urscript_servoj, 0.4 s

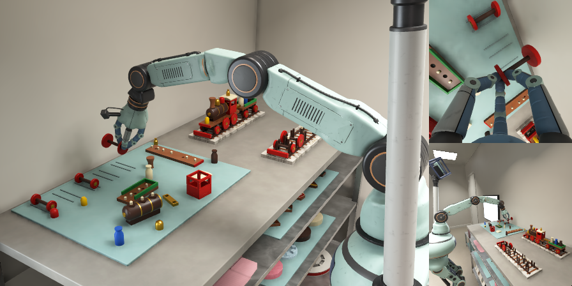R joints 1 56 43 0 51 60, 770 -14 123, 39 -1 -92, 45 -87 21, 6, tips 0 -8 147, 15 9 148, -7 3 147. Torso joints 286. Base. Camera -155 965 683, 48 -79 -39, -85 -53 1
servoj([0.0154, 0.9715, 0.7458, -0.0075, 0.8934, 1.0390])
rq_move(245)
set_thumb([0.000, -0.008, 0.147])
set_index([0.015, 0.009, 0.148])
set_middle([-0.007, 0.003, 0.147])
set_torso([0.286])
set_base([0.000, 0.000, 0.0000])

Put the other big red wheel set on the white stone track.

servoj([0.1377, 0.8673, 0.9292, 0.0538, 0.9316, 0.8707])
rq_move(254)
set_thumb([0.000, -0.003, 0.145])
set_index([0.008, 0.005, 0.144])
set_middle([-0.002, 0.002, 0.143])
set_base([0.000, 0.000, -0.0003])
